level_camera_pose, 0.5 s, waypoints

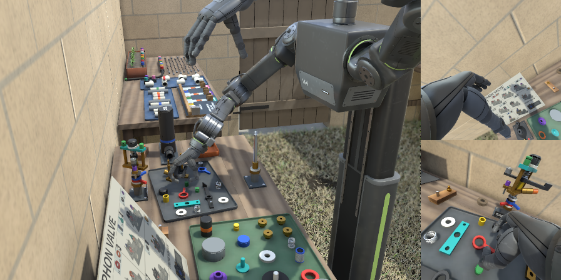R -101 629 1079, 4 93 -37, -100 1 -9, 20, tips 14 17 90, 14 62 91, 5 37 62, -9 34 56, -18 33 50. L 8 139 683, 0 100 0, 96 0 28, 81, tips 13 10 103, 18 -89 104, 3 -90 105, -11 -90 102, -24 -88 86. Base. Camera 1522, -1 40 91, 100 3 0
R475657520504593463400501491020t500500500i500500500m500500500r500500500l500500500 L502535421500600500596500528081t500500500i500500500m500500500r500500500l500500500 B500500500

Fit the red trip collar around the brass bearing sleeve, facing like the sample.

R474667515503593463400500492028t499494500i499505500m500501500
